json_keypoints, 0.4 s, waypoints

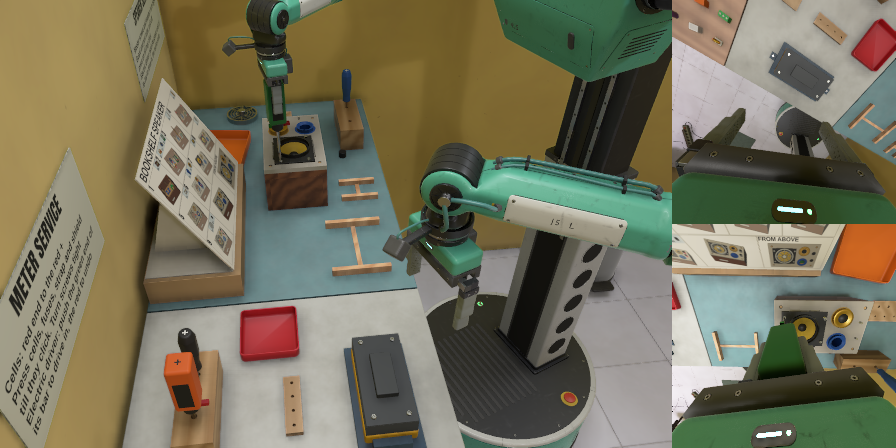R 519 -409 302, 0 0 -100, -17 -99 0, 42. L 549 290 334, 0 0 -100, 0 -100 0, 110. Base. Camera 938 737 963, -34 -68 -65, -89 46 -1
{"right": {"points": [518.3, -409.9, 421.9, 524.0, -379.0, 302.0, 513.6, -440.0, 301.8]}, "left": {"points": [549.7, 290.2, 453.9, 549.5, 225.1, 333.9, 549.4, 355.1, 333.8]}, "base": [0.0, 0.0, 0.000]}

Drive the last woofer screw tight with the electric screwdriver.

{"right": {"points": [515.9, -417.1, 443.2, 520.7, -391.1, 323.3, 512.0, -442.2, 323.1]}, "left": {"points": [550.1, 290.1, 453.3, 549.8, 224.9, 333.5, 549.7, 354.9, 333.2]}, "base": [-0.2, 0.2, 0.000]}
